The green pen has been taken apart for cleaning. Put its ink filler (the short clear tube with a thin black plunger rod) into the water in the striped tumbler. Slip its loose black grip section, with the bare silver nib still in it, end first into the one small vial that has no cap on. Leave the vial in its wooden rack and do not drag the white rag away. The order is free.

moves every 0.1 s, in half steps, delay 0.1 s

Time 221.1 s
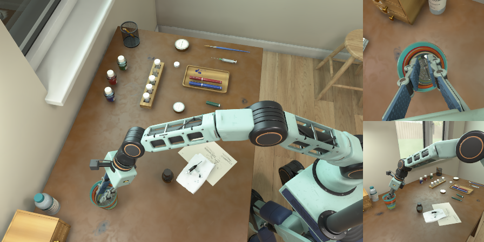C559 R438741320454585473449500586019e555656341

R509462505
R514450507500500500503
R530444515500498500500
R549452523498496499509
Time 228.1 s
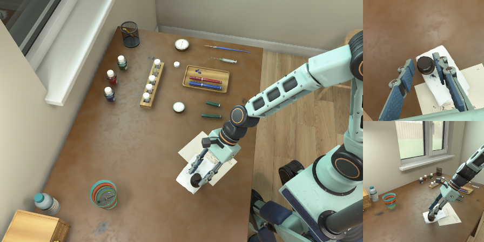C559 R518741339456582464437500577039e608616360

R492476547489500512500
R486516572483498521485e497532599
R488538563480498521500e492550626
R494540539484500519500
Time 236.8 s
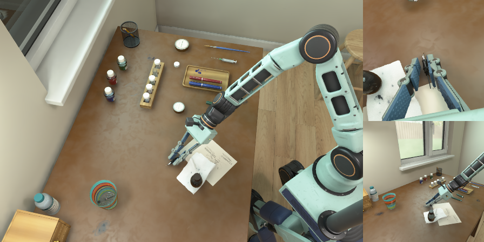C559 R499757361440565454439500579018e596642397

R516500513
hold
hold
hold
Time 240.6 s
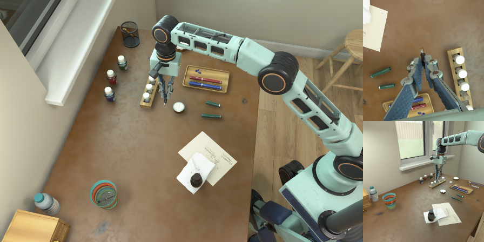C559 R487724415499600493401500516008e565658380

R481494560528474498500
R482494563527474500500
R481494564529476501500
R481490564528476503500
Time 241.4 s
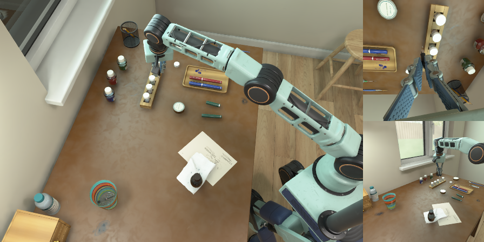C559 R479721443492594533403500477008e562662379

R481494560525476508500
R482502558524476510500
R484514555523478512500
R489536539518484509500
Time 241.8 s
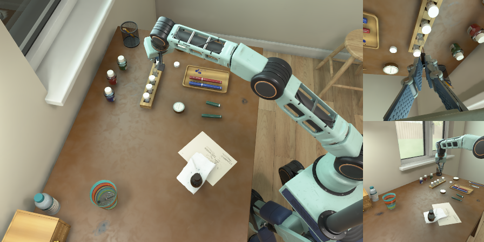C559 R475721456480586547408500460008e566656379

R494552521511490505500
R496548507
R499532502
R501512498
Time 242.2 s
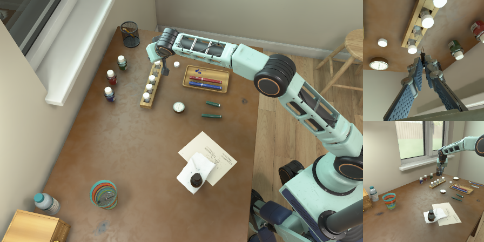C559 R473730460474582551411500454008e566657379

R501504498
hold
hold
R502506501
R504514500
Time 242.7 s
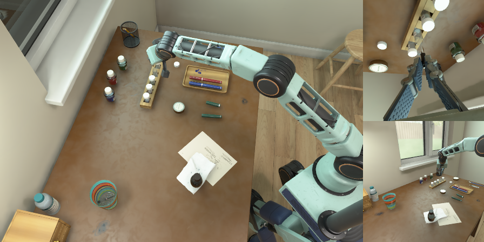C559 R473731460474582551411500454008e566657379

R506520501
R504518500
R503520499
R499520497
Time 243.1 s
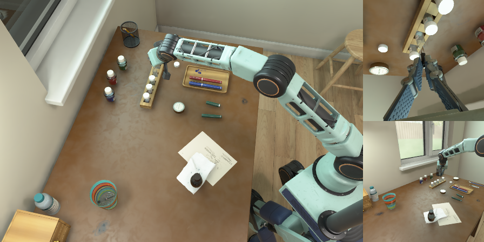C559 R474735460474582551411500454008e566657379

R499520497
R501520498
R501520498
R499520497
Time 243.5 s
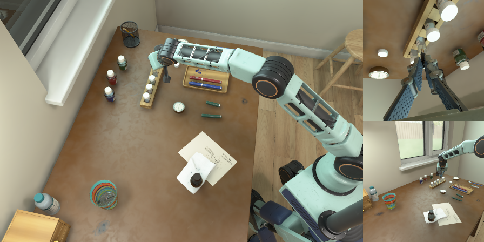C559 R474740460474582551411500454008e565658379

R498518499
R500516500
hold
hold
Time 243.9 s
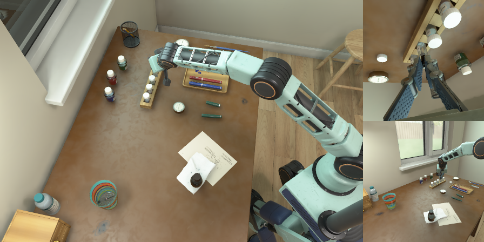C559 R474744459474582551411500454008e564659379

R500500500
hold
R500500500499500502514
hold
hold
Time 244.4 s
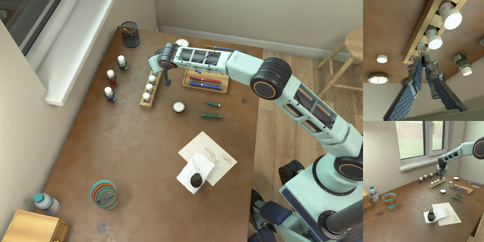C559 R474744459473582551411499454010e564659379

hold
hold
hold
R502492496
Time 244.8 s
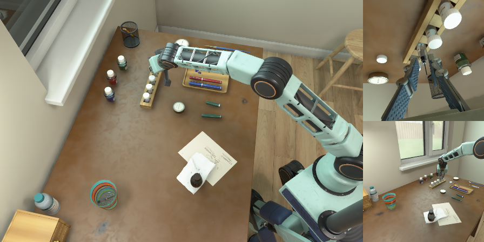C559 R474743459473582551411499454022e564659379

R505480491
R508464484
R513452475499502497500
R519450458494508495500
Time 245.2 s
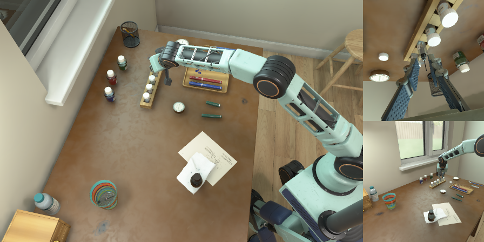C559 R476738457473582551411499454022e567653376

R524458443489512495503e517462479
R528474431483520494500
R530492423478526491505
R526502421476526490500
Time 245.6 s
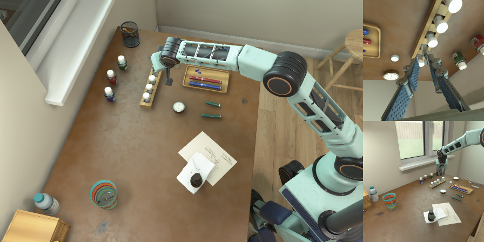C559 R481730443482587545406499465022e569646371

R528502422475526492507
R530502419474528494500
R528504418474528494504
R528502418475528496500
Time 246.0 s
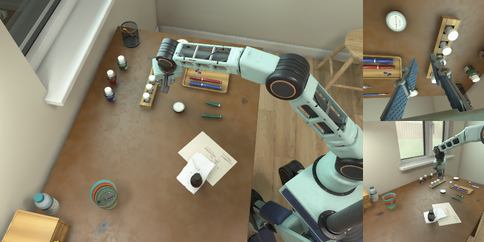C559 R488730426495595531401500485031e570644368

R527502420474526498500
R529502420474526498500
R529502420473528500504
R527500420474528503500
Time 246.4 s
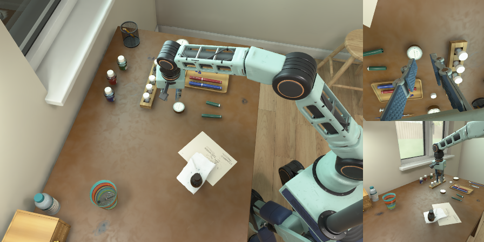C559 R494730409500599514400500505034e573638365

R527500420474528503500
R527502420474526503500
R528500422475526505504
R528500422474528507500
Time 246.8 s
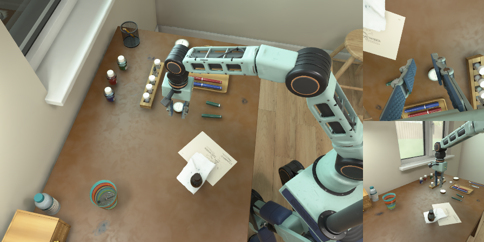C559 R500731391498600495403500526038e581631363

R525500423476526508500
R526500421476526508500
R527498424478526509504
R528500422478526512500
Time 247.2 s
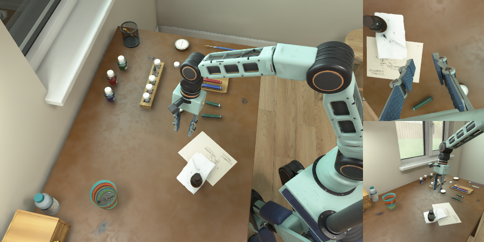C559 R506730374489597479411500545042e590624360

R526500421478526512500
R526498421478526513500
R525498423479526514505
R527500424481526515500
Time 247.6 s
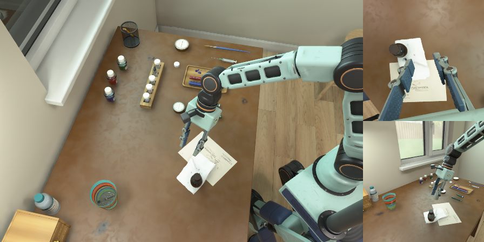C559 R512730356474591467422500562046e602617355

R523502427484524514500
R522510439487522513500
R517518453490518511500
R512522472493510505500
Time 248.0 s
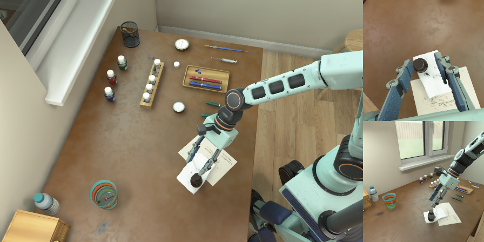C559 R517732341458583464434500575049e611614351

R505520491
R500512500
R501504498
hold
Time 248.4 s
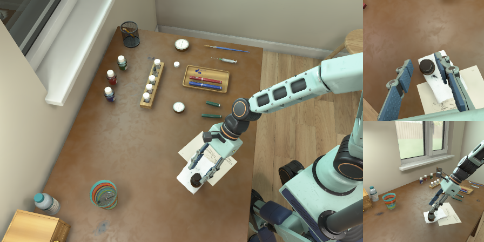C559 R518735339456582463436501577049e609614352

hold
R499508502
R497518501
R498530499500502500500
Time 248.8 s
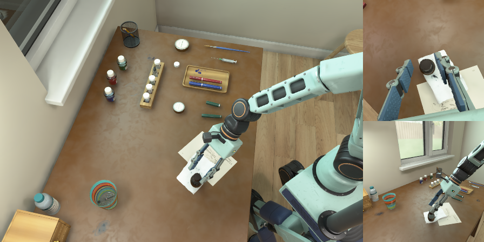C559 R518737339456582463436501577049e608615353

R500538500
R501532503
R501522503502500501500
R500510500
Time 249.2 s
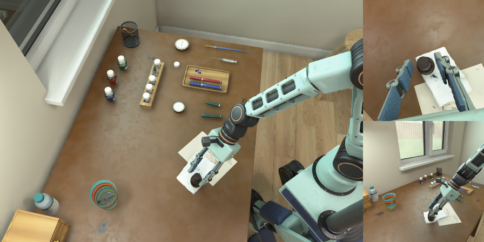C559 R518744339456582464437500578049e603617356

hold
R500500500
R500500500500500500470
hold
hold
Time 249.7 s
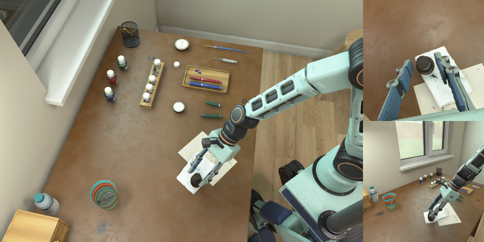C559 R518744339455582464437500578042e603617356

hold
hold
hold
hold
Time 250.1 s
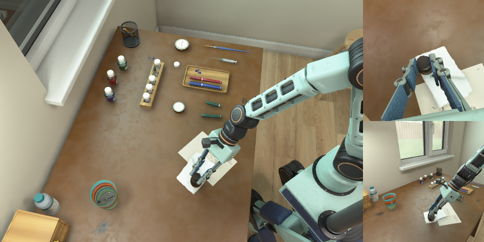C559 R518744339455582464437500578027e603617356

hold
R500490500
R497478501
R479470503
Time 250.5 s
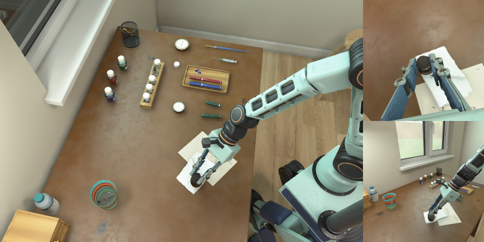C559 R518743339455582464437500578027e605616355

R454470506499500502500
R432480511
R419494513
R415502513
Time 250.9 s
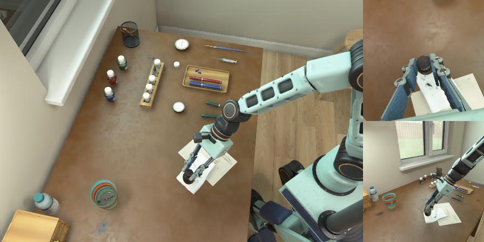C559 R506738341456582464437500577027e598619356

R423504510
R449516508
R473528504
R490528502
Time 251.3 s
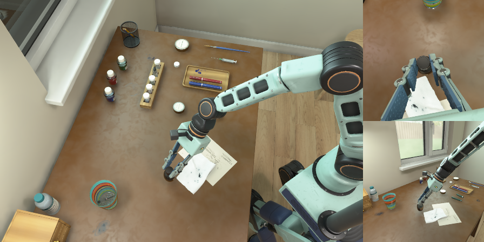C559 R493741343456582464437500577027e588625359

R499520502
hold
hold
R500500500
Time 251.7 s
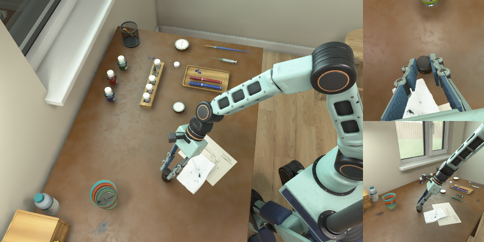C559 R492744343455582464437500578027e587626360

hold
R500500500500500500515
hold
hold
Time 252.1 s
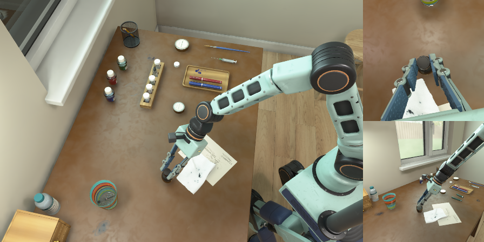C559 R492744343455582464437500578032e587626360

hold
hold
R500490500
R500478500500500500503
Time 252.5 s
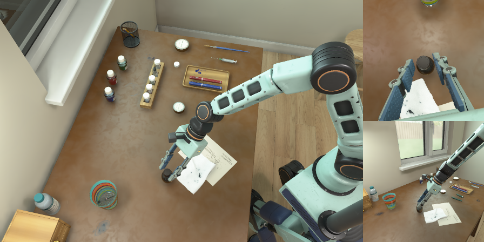C559 R492744343455582464437500578042e587626360

R503456499
R509438500498500499526
R526426497
R540426496500500500539
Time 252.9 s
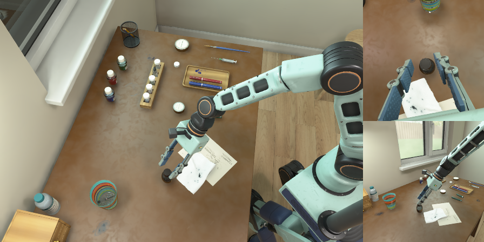C559 R493733343455581463437500578056e595620355

R546430494
R543442495501498498520
R530462497499498497500
R517478497
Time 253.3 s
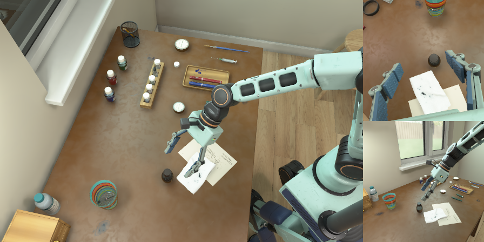C559 R503719342455582464437500578096e608614349

R507490499
hold
hold
hold
